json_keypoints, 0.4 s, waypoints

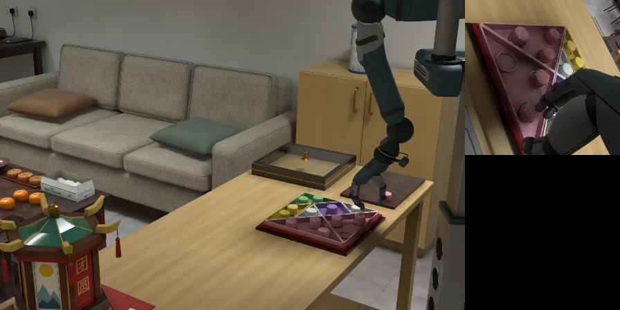R 99 290 79, 4 -23 -97, 6 97 -23, 39, tips 15 20 124, 21 73 125, 4 74 125. Base. Camera -1663 601 834, 94 5 -33, 6 -100 1
{"arm": {"points": [93.8, 317.7, 195.5, 97.1, 261.1, 85.8, 100.5, 318.2, 72.2], "thumb": [14.8, 19.7, 123.8], "index": [21.3, 73.3, 125.1], "middle": [4.1, 73.8, 125.0]}, "base": [0.0, 0.0, 0.000]}

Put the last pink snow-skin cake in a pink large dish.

{"arm": {"points": [180.2, 313.3, 221.6, 172.0, 267.2, 107.3, 190.7, 322.3, 98.8], "thumb": [14.8, 19.4, 123.8], "index": [21.2, 73.4, 125.1], "middle": [4.1, 74.2, 125.1]}}
